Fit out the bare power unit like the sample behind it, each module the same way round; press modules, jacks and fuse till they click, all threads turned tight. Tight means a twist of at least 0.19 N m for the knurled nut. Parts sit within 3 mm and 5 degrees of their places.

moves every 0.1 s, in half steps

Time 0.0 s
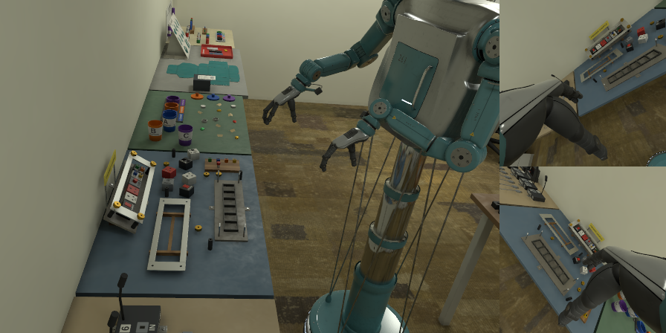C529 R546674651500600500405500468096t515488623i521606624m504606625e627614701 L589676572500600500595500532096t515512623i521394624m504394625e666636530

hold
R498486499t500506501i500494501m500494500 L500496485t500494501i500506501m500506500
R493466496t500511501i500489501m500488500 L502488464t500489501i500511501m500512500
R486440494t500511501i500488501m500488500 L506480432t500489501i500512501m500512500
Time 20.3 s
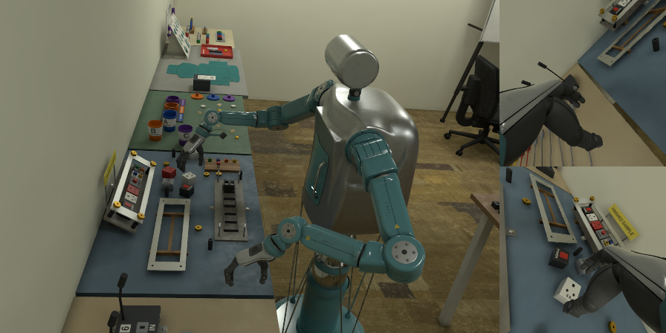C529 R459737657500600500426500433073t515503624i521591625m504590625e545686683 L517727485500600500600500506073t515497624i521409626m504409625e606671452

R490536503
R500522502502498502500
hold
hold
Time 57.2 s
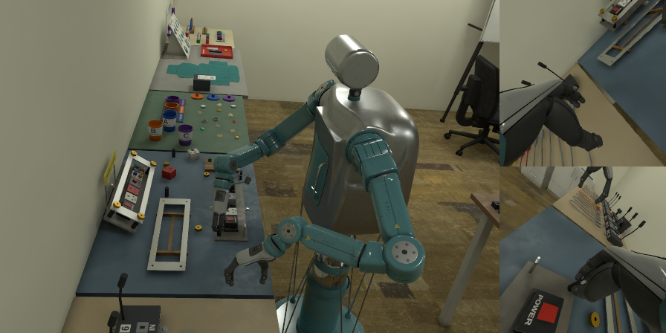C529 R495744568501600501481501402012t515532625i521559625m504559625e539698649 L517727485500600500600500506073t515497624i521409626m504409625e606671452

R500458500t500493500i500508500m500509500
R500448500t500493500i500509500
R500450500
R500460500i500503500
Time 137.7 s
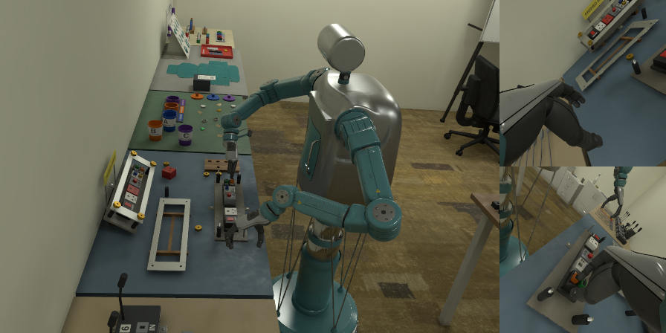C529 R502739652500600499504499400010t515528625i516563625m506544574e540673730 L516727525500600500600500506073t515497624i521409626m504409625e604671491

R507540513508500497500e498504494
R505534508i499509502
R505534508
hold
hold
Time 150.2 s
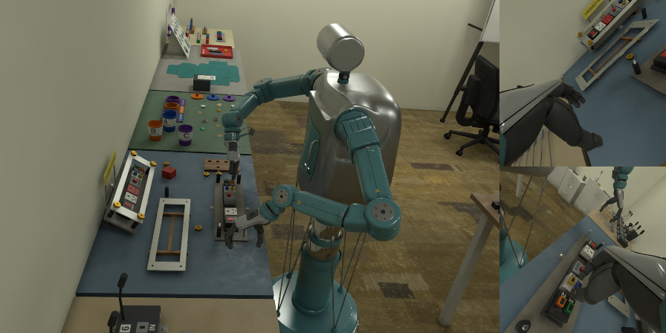C529 R504732640501600503505503400012t515528625i515567626m507544574e533670724 L516727525500600500600500506073t515497624i521409626m504409625e604671491

Ri500499499
hold
hold
B503502500
B513510500
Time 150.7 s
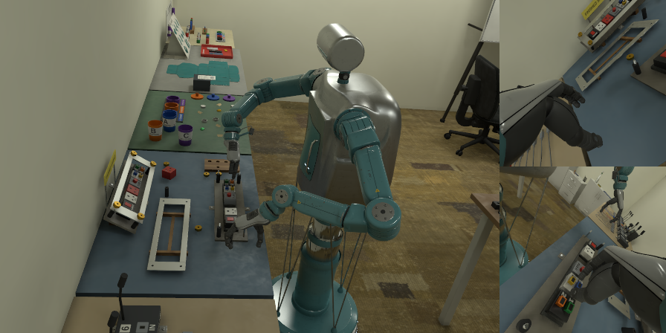C529 R504732640501600503505503400011t515528625i515565625m507544574e533670724 L515727525500600500600500506073t515497624i521409626m504409625e604671491

B525521500
B534530501
B538534501
B537532501
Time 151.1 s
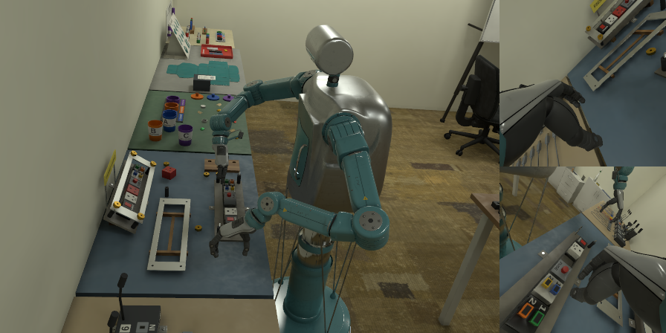C529 R491732627501600503505503400012t515528625i515565625m507544574e520670711 L503727512500600500600500506073t515497624i521409626m504409625e591671479

B531526500
B520517500
hold
hold
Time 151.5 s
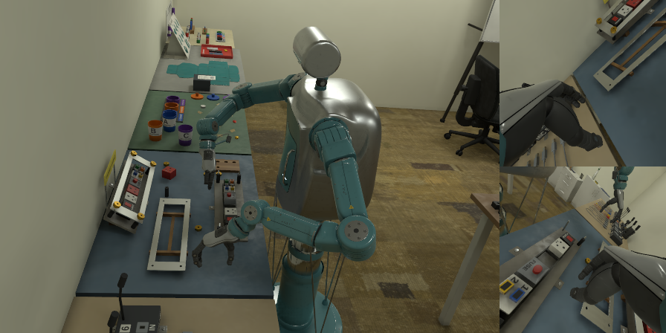C529 R481732618502600503505503400012t515528625i515565625m507544574e511670702 L493728503500600500600500506073t515497624i521409626m504409625e582671470

hold
hold
hold
hold
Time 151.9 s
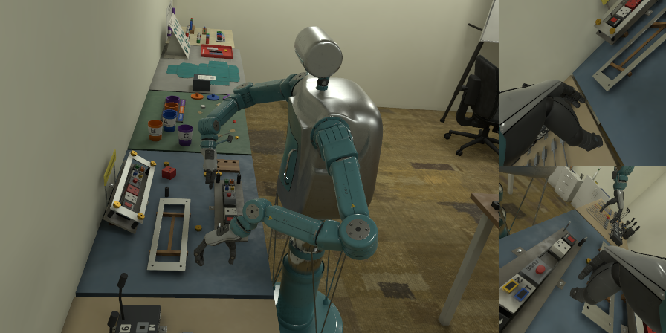C529 R482732619501600503505503400012t515528625i515565625m507544574e511670703 L494727503500600500600500506073t515497624i521409626m504409625e583671470

hold
hold
hold
hold
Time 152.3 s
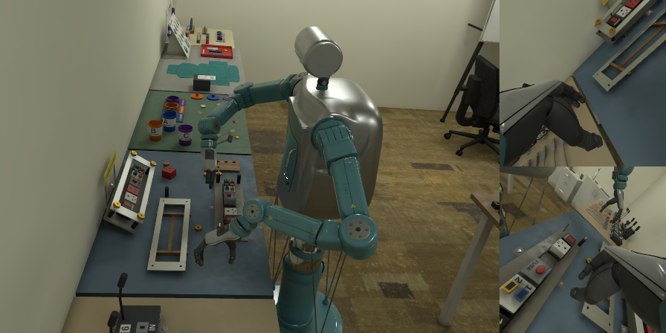C529 R482732619501600503505503400012t515528625i515565625m507544574e511670703 L494727504500600500600500506073t515497624i521409626m504409625e583671470

Rt500495501i500507502m499500506
Rt500482502i500520502m499503522
Rt500469500i506532500m497525543
Rt500466498i505531498m497555544
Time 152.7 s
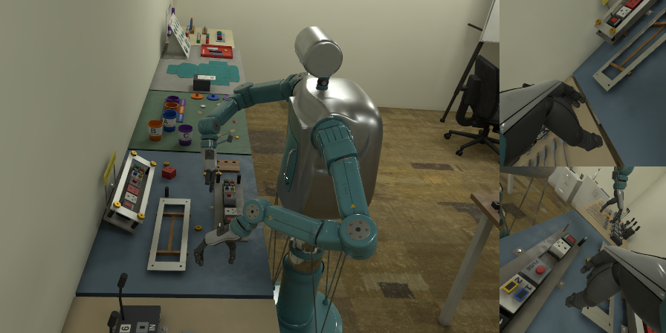C529 R482732619501600503505503400051t515507626i518590627m504554608e511670703 L494727504500600500600500506073t515497624i521409626m504409625e583671470

Rt500475496i506522496m499556528
Rt500487497i505510497m503537507
Ri504504499m503518500
hold
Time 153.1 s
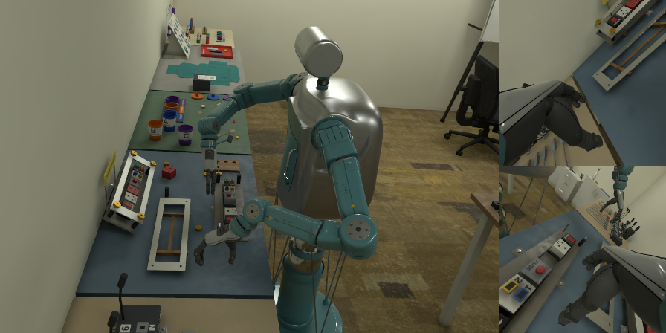C529 R482732619501600503505503400096t515488623i524606624m506604625e511670703 L494727504500600500600500506073t515497624i521409626m504409625e583671470

Rm501504500
hold
Rt500508502i500494502m500498500
R492500501500504500500t500513501i500489501m500492500
R482500505500508500500t500516501i500486501m500488500
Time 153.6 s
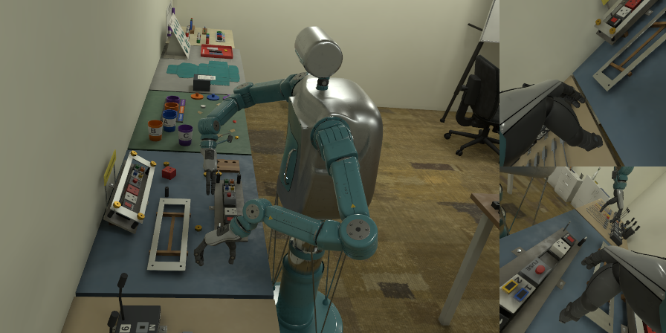C529 R482732619501600503504503400093t515494624i524600626m506604625e511670703 L494727504500600500600500506073t515497624i521409626m504409625e583671470

R469498506500514500500t500513500i500489500m500488500
R459498507500518500500t500512500i500490500m500488500
R449500510498524502500t500513500i500489500m500488500
R441500513498528502500t500513500i500490500m500488500
